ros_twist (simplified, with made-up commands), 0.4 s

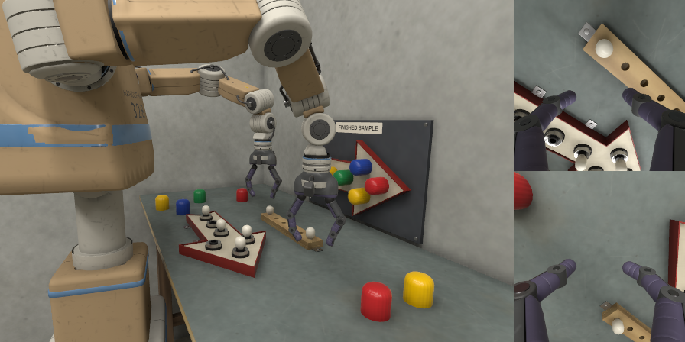R 454 -161 98, 0 1 -100, -78 63 0, 53, tips 0 -35 146, 0 35 147. L 456 231 107, 0 -1 -100, 78 -63 0, 53, tips 0 35 146, 0 -35 147. Base. Camera 154 -757 351, 27 95 -16, 96 -27 0

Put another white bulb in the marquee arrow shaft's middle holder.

right_twist: {linear: {x: 0.079, y: -0.069, z: -0.002}, angular: {x: -0.02, y: 0.00, z: 1.43}}
right_gripper: {position: 0.054}
right_thumb: {thumb_x: 0.000, thumb_y: 0.000, thumb_z: 0.000}
right_index: {index_x: 0.000, index_y: 0.000, index_z: 0.000}
left_twist: {linear: {x: 0.077, y: 0.056, z: -0.067}, angular: {x: 0.00, y: 0.01, z: 1.44}}
left_gripper: {position: 0.053}
left_thumb: {thumb_x: 0.000, thumb_y: 0.000, thumb_z: 0.000}
left_index: {index_x: 0.000, index_y: 0.000, index_z: 0.000}
cmd_vel: {linear: {x: 0.000, y: 0.000}, angular: {z: 0.000}}
